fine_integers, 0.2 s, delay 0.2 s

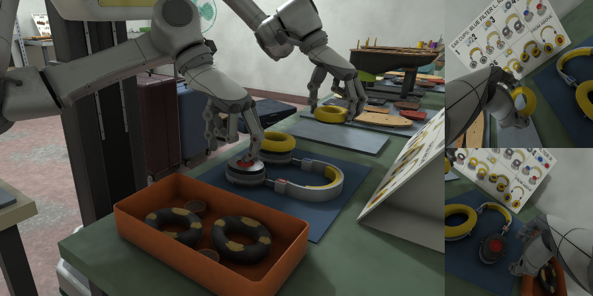R 538 -148 80, 0 -1 -100, 100 1 0, 59, tips 12 13 134, 25 89 136, 7 89 135, -11 43 71. L 603 146 89, 0 0 -100, -100 -2 0, 68, tips 12 -10 134, 26 -94 136, 7 -95 135, -11 -46 61. Base. Camera 860 -575 310, -57 72 -39, 78 62 0
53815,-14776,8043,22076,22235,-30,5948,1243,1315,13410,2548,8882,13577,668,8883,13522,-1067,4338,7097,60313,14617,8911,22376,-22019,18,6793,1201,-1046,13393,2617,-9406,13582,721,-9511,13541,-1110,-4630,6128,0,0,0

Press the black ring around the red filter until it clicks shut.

53792,-23864,10665,22093,22241,-41,7942,1043,315,13410,2548,9882,13577,668,9883,13523,-1066,4340,7038,58339,6339,8895,22390,-22025,10,5449,896,-1416,13398,2641,-9404,13478,728,-9207,13531,-1111,-4590,6260,3,-5,-2
